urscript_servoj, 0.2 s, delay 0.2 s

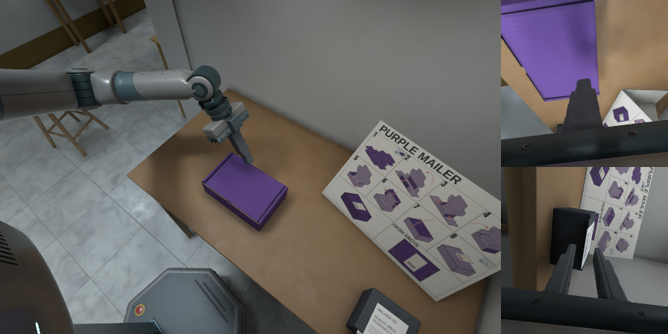R joints -37 18 18 100 -37 23 148, 396 -446 880, 98 11 -17, 17 2 99, 30. L joints 40 37 -55 103 68 -72 -31, 566 104 951, 7 -49 -87, 99 15 0, 0. Torso joints 897. Base. Camera 293 -213 1568, 35 40 -84, 72 -69 -3
servoj([-0.6479, 0.3202, 0.3171, 1.7439, -0.6471, 0.4096, 2.5884]) # right
rq_move(196) # right
servoj([0.7041, 0.6513, -0.9639, 1.8050, 1.1950, -1.2509, -0.5428]) # left
rq_move(255) # left
set_torso([0.897])
set_base([0.000, 0.000, 0.0000])

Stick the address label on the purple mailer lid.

servoj([-0.5906, 0.3484, 0.2724, 1.7245, -0.6469, 0.3612, 2.5952]) # right
servoj([0.7037, 0.6519, -0.9638, 1.8064, 1.1947, -1.2508, -0.5421]) # left
rq_move(254) # left
set_base([0.000, 0.000, -0.0002])
